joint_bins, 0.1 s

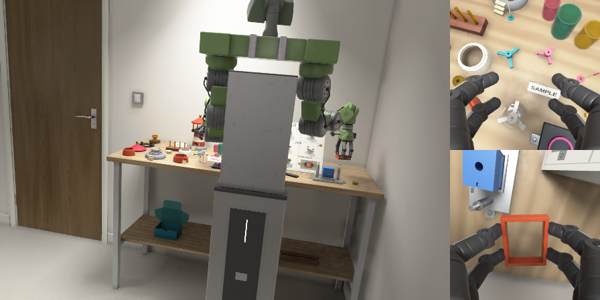R joints 27 19 61 22 45 -127 6, 560 -444 129, 1 -1 -100, 98 21 1, 49, tips 18 -32 146, 18 33 146, -18 33 146, -18 -32 146. L joints 15 -23 69 71 31 -101 120, 568 329 149, 52 15 -84, 24 -97 -3, 64, tips 18 40 147, 18 -40 146, -18 -40 146, -18 40 147. Torso joints 817. Base. Camera -1416 -90 544, 96 15 -22, 17 -98 8

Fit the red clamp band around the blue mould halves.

126 104 149 134 131 124 142 69 128 128 128 128 128 128 128 128 128 128 128 128 128 128 128 128 128 128 128 131 128 128 128 128 128 128 128 128 128 128 128 128 128 128 128 128
